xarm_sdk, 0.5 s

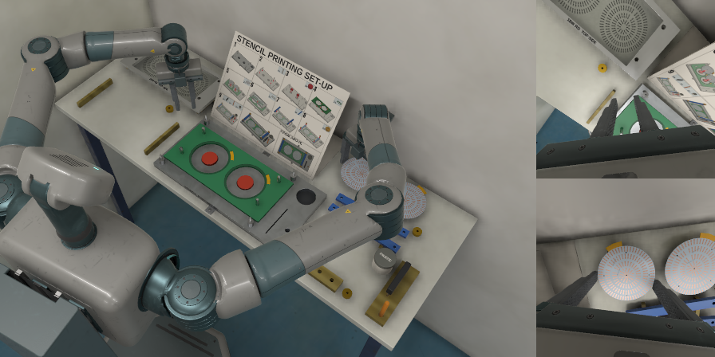R 732 -372 32, 0 0 -100, -44 -90 0, 128. L 671 200 110, -1 0 -100, 61 -79 -1, 38. Base. Camera -203 -545 1339, 50 26 -83, 46 -89 0
right.set_servo_cartesian([731.9, -372.3, 31.6, -179.9, 0.0, -26.1])
right.set_gripper_position(848)
left.set_servo_cartesian([670.7, 199.9, 109.9, -179.7, 0.3, 37.5])
left.set_gripper_position(251)
base.move(0.0, 0.0, 0.0)

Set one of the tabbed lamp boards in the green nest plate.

right.set_servo_cartesian([736.7, -374.2, 32.0, -179.9, 0.0, -26.0])
right.set_gripper_position(809)
left.set_servo_cartesian([741.7, 338.7, 109.9, -179.9, -0.2, 69.9])
base.move(0.0, -0.1, 0.0)
